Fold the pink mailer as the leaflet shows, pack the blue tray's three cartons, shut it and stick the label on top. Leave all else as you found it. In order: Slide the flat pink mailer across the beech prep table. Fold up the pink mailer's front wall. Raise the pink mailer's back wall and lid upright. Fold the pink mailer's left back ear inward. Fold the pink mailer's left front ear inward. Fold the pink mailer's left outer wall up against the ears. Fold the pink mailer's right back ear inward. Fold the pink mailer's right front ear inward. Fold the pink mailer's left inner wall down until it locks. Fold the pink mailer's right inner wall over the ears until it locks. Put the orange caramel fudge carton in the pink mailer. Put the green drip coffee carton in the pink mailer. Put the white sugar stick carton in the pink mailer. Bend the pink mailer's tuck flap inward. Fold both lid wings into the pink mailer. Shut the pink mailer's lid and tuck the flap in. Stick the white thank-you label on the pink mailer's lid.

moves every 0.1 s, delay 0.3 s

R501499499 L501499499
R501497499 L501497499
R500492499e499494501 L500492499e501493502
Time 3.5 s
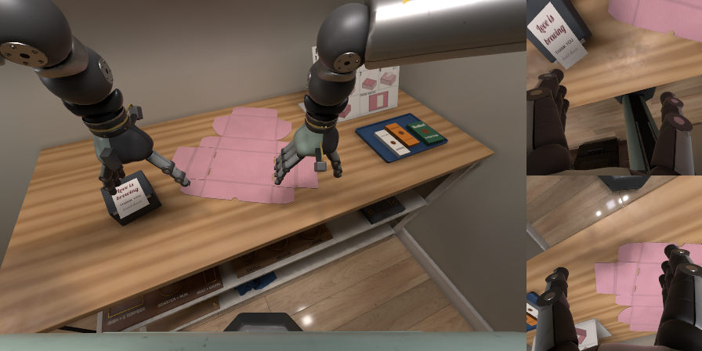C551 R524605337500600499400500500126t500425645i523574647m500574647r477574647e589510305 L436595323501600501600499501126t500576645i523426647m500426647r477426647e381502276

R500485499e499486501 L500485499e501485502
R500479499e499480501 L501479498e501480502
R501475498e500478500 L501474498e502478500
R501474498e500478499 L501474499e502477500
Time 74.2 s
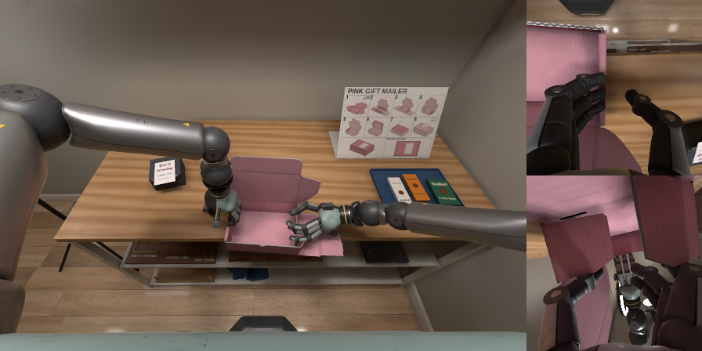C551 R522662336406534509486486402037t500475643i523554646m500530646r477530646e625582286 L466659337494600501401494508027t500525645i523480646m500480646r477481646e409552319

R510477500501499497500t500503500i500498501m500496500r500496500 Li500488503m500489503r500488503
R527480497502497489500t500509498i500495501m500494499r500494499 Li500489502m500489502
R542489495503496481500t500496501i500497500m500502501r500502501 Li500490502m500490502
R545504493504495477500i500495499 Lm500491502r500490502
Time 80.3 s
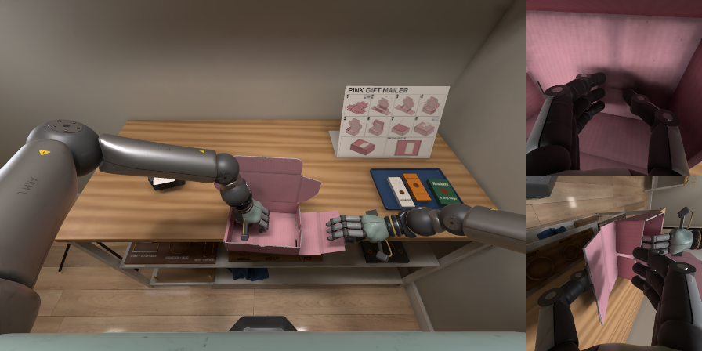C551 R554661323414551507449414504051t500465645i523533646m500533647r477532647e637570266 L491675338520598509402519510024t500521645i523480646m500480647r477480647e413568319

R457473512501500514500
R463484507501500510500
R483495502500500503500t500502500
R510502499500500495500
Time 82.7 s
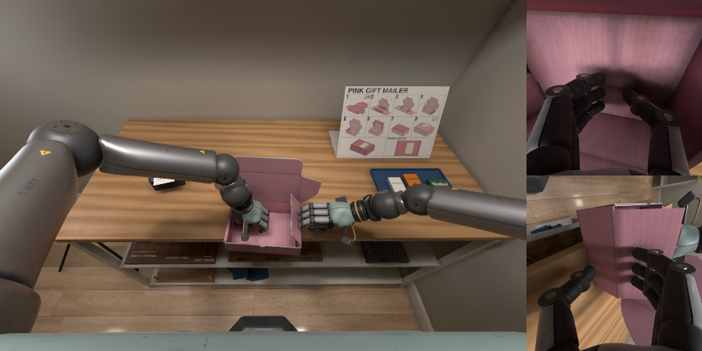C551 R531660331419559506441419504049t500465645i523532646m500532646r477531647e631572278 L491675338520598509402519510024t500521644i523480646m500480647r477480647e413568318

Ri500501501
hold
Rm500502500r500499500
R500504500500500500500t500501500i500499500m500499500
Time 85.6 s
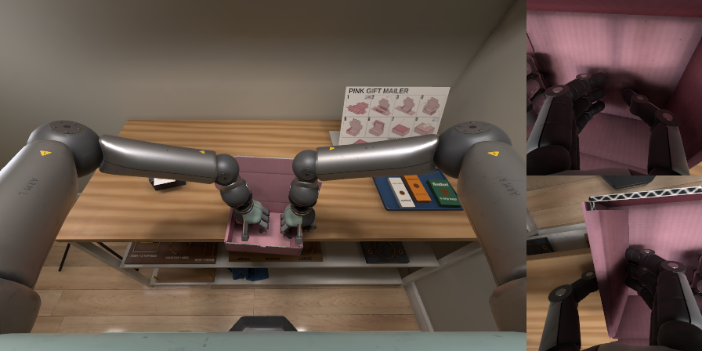C551 R526674331503600500400503507022t500483643i523523647m500523647r477522646e586568318 L492675338521597509402520510023t500520644i523480646m500480647r477480647e414568318

R508502499500500506500t500509496i500489497m500489497r500490497
R508501499500500506500t500509497i500488497m500488497r500489497
R507501499500500507500t500509497i500487496m500488496 Lt500513504
R507500499500500507500t500510496i500486496m500487496r500487496
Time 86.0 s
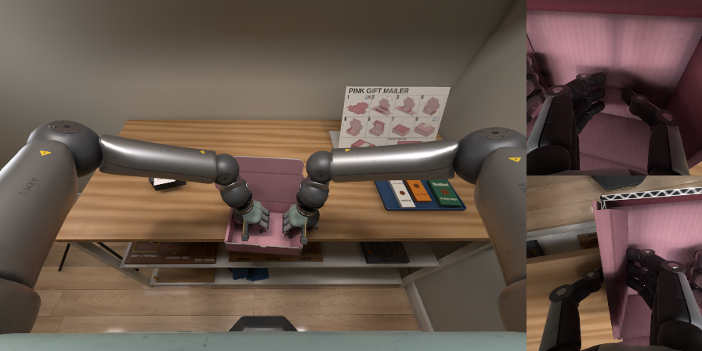C551 R527674331493600501400493507020t500485642i523523647m500523647r477523646e594568315 L492675338521597509402520510022t500519644i523480646m500480647r477480647e414568318

R506500499500500507500t500511496i500487496m500487496r500487496
R505499499500500507500t500510496i500487496m500487496r500488496
R505498499500500506500t500510496i500488496m500488496r500489496
R503498499501500506500t500510497i500489497m500490497r500490497
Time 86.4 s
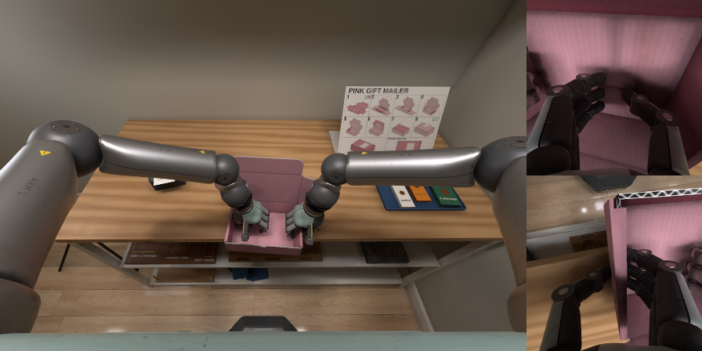C551 R527675331484599501402484507011t500489640i523518646m500518646r477518646e601569311 L492675338521597509402520510023t500520644i523480646m500480647r477480647e413568318

R503498500501500504500 Lt500513503
Rt500511496m500490497r500491497
Ri500489495m500489496r500489496
Rt500511495i500488495m500488496
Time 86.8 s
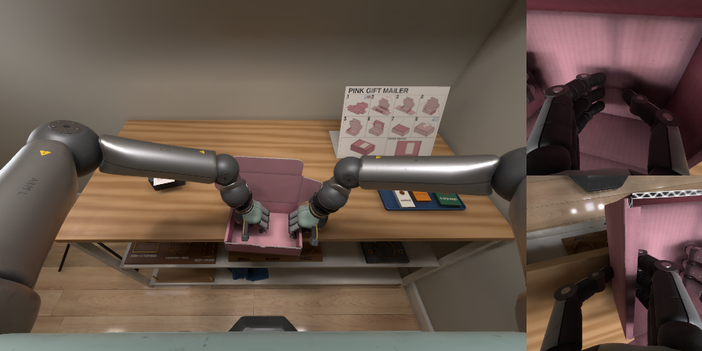C551 R528675331475597502403475507004t500492640i523514646m500514645r477514645e607570306 L492675338521597509402520510023t500520644i523480646m500480647r477480647e413568318

hold
Rt500508497i500490497m500490497r500491497 L499502498t500513504
Rt500505498i500492497m500492497r500492497 L499490498
Rt500503499i500493497m500493497r500494498 L498471499e494480501
Rt500502500i500494498m500494498 L500451500t500501500
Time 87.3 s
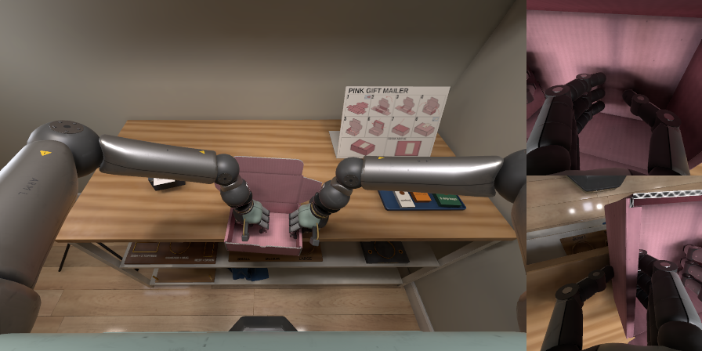C551 R528674331474597502404474507003t500492641i523514646m500513646r477513646e608571305 L492675338521597509402520510024t500521644i523480646m500480647r477480647e413568318

R504499499t500502500i500495498m500495498r500495498 L496445499498498498500t500492498
R511499501t500501500i500496498r500496498 L490452498495495495500t500491497
R520500505500499500500m500496499r500496499 L480464499490491490500t500496498i500497500m500497500r500497500
R528500509r500497499e514492490 L470477500484486484500t500499499
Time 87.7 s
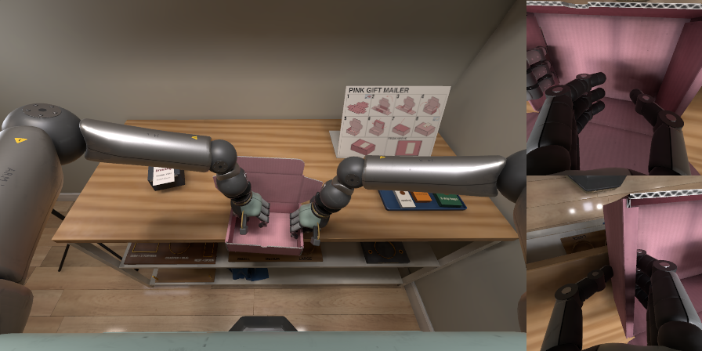C551 R529674330475597502404474507005t500490642i523513646m500513646r477513646e609570304 L491660337522597509403521510034t500531647i523480646m500480647r477480647e411560317

R534499510500499500500t500502500i500496499r500496499 L463485500481482481500m500498500
R535499510500498500500i500497499 L460488499481481481500
R536500510 L461488499481481480500e455510461
R537500511500498500500 L462488499480481480500
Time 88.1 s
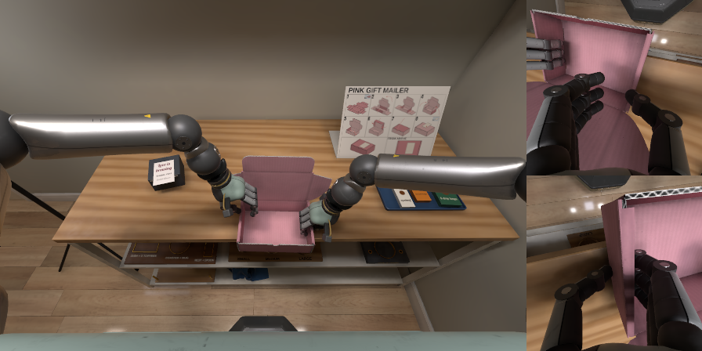C551 R538674334474597502403474506005t500490642i523512646m500513646r477514646e613568301 L482647337538592497408538488030t500525645i523478647m500477647r477478647e394555310

R537500511 L462488499480481480500
R536500510500499500500 L464488501481481480500
R536500510500498500500 L469486507481481480500
R537500510 L476483516480481480500
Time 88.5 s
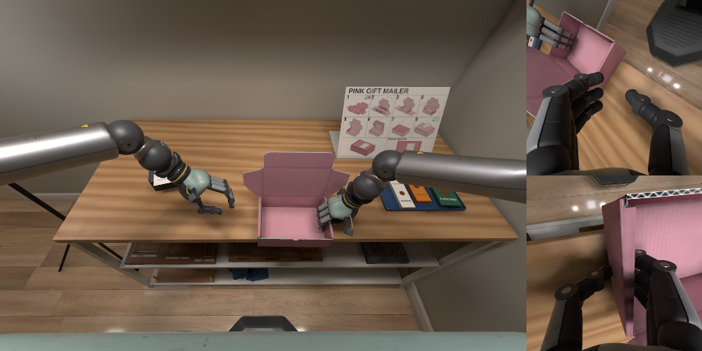C551 R554675339474597501403474503005t500490643i523512646m500513647r477513646e620566296 L466641337566574487430553451030t500525645i523477647m500477647r477477647e374560293

R537500511500499500500e504493497 L483481523480481480500
R536500511500498500500e502494499 L488481527481481480500
R531499509 L489481528481481481500
R524499506 L488480528481481480500
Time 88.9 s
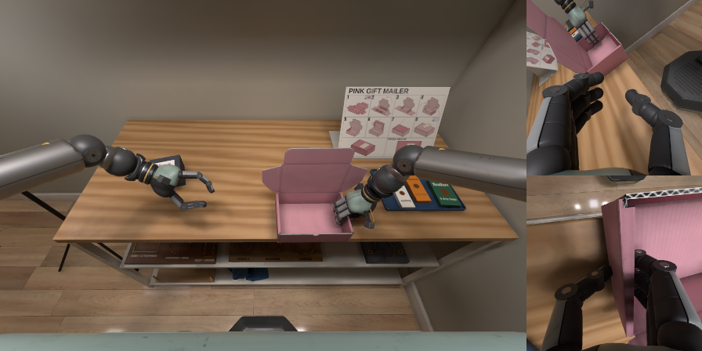C551 R570674344474597500403474501005t500489643i523512646m500513647r477513646e624565291 L454634342587548492465550421030t500525645i523477647m500477647r477477647e365565280

R515499504 L489480527481481480500
L489480527481481480500
R501500500 L490482524483483482500
L492486519487486486500
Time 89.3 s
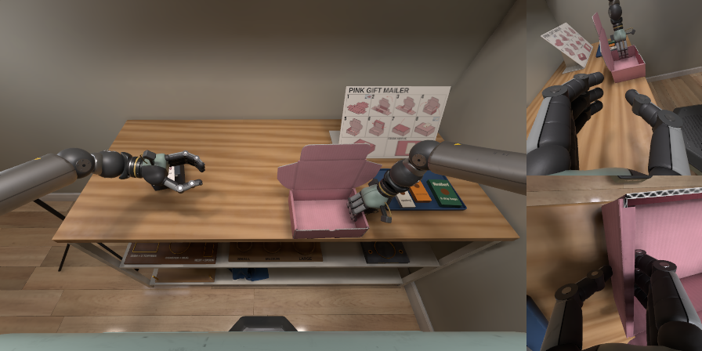C551 R582674348474597500403474499005t500489643i523512646m500513647r477513646e625562290 L448625355598520508502529404030t500525645i523477647m500477647r477477647e364573274

L496490512492490491500
L499496505496495496500
hold
L500500499500500500500
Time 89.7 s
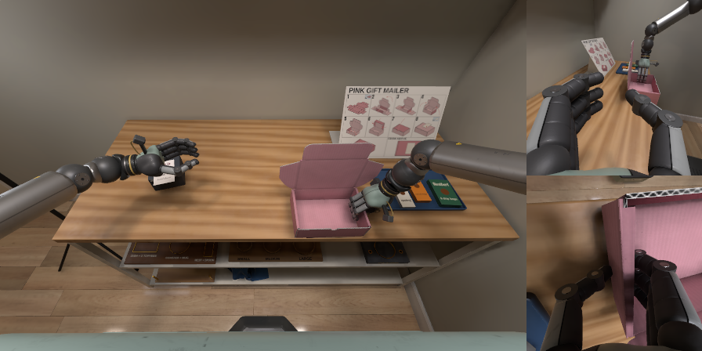C551 R583674348474597500403474499005t500489643i523512646m500513647r477513646e626562290 L444617365596501528527504404030t500525645i523477647m500477647r477477647e364583268

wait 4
L501499498
hold
hold
hold
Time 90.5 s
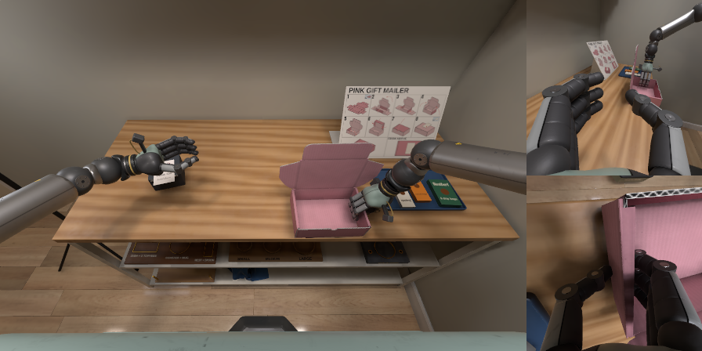C551 R583674348474597500403474499005t500489643i523512646m500513647r477513646e626562290 L444617366595500530530502405030t500525645i523477647m500477647r477477647e364584267

R499501498500499493500t500501500i500498499 L500499499
R499502497500499487500i500498500
R498504496500499484500i500499500r500497499
R498506497500499483500
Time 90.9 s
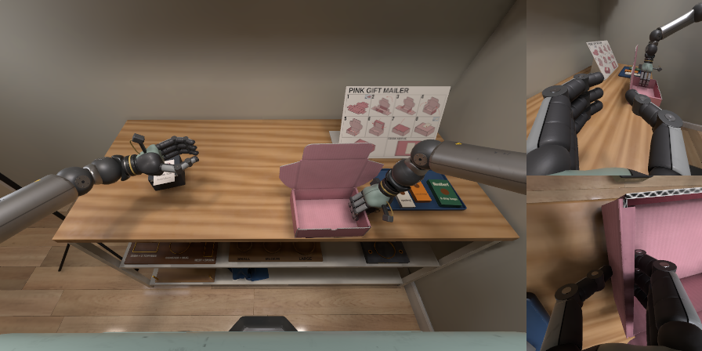C551 R583674348475597500403475499005t500489643i523512646m500513647r477513646e626562290 L444617365595500530530502405030t500525645i523477647m500477647r477477647e364584267

R499507498500500485500t500501500m500497499
R500506498500500488500
R501504498500500492500m500498499
Rr500499500
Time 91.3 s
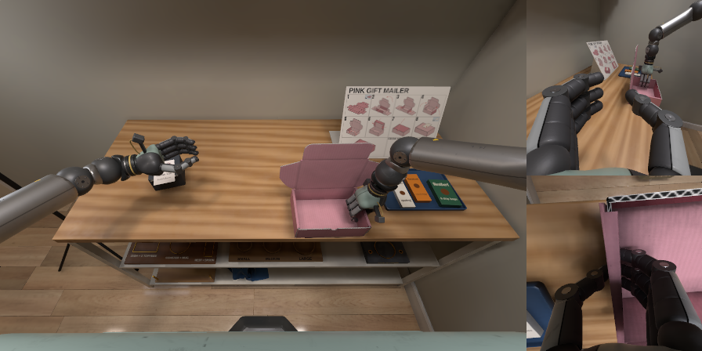C551 R583676348498600500400498497006t500488644i523513646m500512646r477512646e621562296 L444617365595500530530502405030t500525645i523477647m500477647r477477647e364584267

Rt500501500m500499500
R502500498t500500499i500501500m500501500r500501500
R501499498t500499500
R501497498i500502500m500501500r500501500
